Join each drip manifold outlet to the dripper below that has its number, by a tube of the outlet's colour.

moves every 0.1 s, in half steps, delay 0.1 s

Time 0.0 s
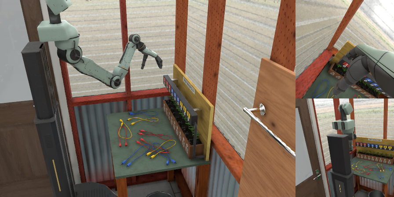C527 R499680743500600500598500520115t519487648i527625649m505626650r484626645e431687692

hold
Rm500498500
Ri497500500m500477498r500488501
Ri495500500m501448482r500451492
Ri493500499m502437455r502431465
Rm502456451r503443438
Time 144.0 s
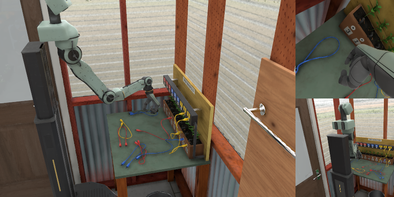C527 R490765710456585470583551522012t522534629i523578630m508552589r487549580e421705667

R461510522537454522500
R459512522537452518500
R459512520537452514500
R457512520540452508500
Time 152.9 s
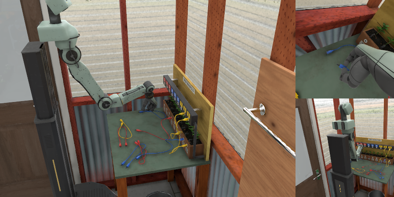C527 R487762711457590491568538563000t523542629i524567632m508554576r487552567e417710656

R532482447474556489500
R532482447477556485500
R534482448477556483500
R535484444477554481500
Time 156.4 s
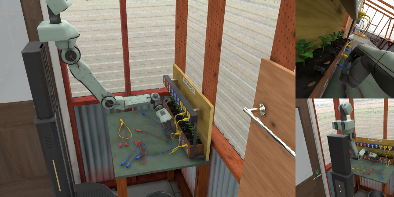C527 R535764647536592485519477404000t523542629i524567632m508554576r487552567e425707655

R506498500
R506500500
hold
hold
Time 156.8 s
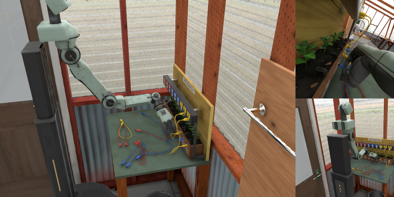C527 R536763647536592485519477405000t523542629i524567632m508554576r487552567e426706655

R502498500
hold
hold
R504498500
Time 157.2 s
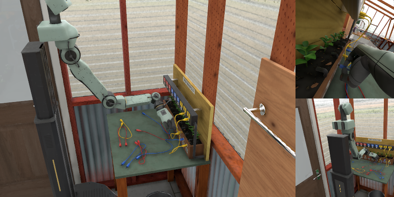C527 R536763647536592485519477405000t522542629i524567632m508554576r487552567e426706655

R506496502
R510496502
R514496503
R518496505
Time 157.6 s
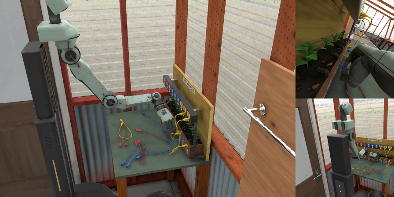C527 R537763648536592485519477405000t522542629i524567632m508554576r487552567e427705655

R522496507
R524496507
R522496507
R522496507
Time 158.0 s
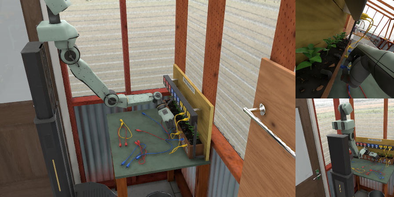C527 R539763648535592485519477404000t519543628i524567632m508554576r487552567e430703656

hold
hold
R512498503
R504500500
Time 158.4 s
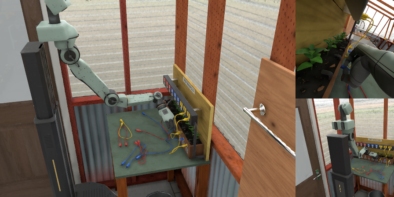C527 R539763648536592485519477404000t519543628i524567632m508554576r487552567e430703657

R500502498
R496502498
R496502498
hold
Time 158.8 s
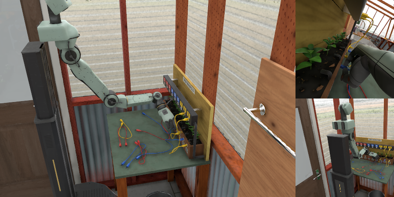C527 R539763648536592486519477404000t520543629i524567632m508554576r487552567e429705656

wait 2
R500502498t503513494i503487492
R502502500t500501500i500499500
Rt500499500i499500500
Ri499501500
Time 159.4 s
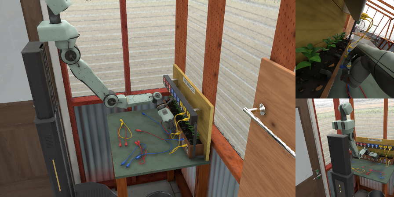C527 R539763648536592485519477404000t520542629i525567633m508554576r487552567e429704656

Rt500499500
R500502500t500498500i500502500
R496500498t500495500i499505499m500500501r500500501
R494496498498500500500t501490501i498511498m500499506r500498505
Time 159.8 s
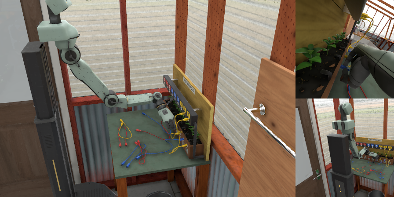C527 R539763648536592486519477404003t520540629i524570633m508554576r487552567e428705656

R490488500492496502500t502492500m500498509r500499506
R484484501486492503500t502497500i500504499m500498509r500499506
R482488505476484509500t501502500m500500507r500499506
R484492509469480511500r500498505
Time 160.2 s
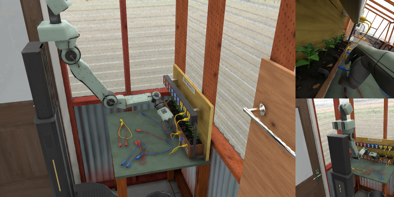C527 R536760648535592480524470408014t522532629i523579631m508552586r487550575e425707656

R482494505482492507500i500499500m500501502r500498504
R476498497500504502500r500499502
R471508489514508495500m499500501
R467518484520510491500
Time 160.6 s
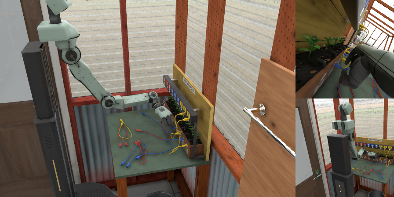C527 R531760648532591473529464412012t522534629i523578631m508553589r487548579e420709655

R475516487520510491500m500500501
R488508491518510495500
R496504496512508497500
R500504498506504498500
